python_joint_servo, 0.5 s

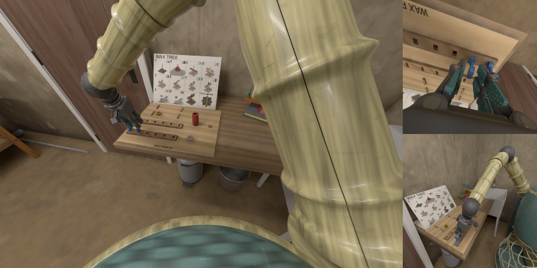R joints 142 -14 52 94 -51 -54 95, 649 281 78, 33 -9 -94, 25 97 -1, 26. Torso joints 464. Base. Camera 133 -4 477, 72 -4 -69, -6 -100 0
arm.servo_j([2.482, -0.253, 0.899, 1.640, -0.886, -0.936, 1.657])
arm.gripper.move(0.026)
torso.move(0.464)
base.move(0.000, 0.000, 0.000)

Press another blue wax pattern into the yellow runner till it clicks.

arm.servo_j([2.480, -0.255, 0.896, 1.639, -0.887, -0.933, 1.657])
arm.gripper.move(0.000)
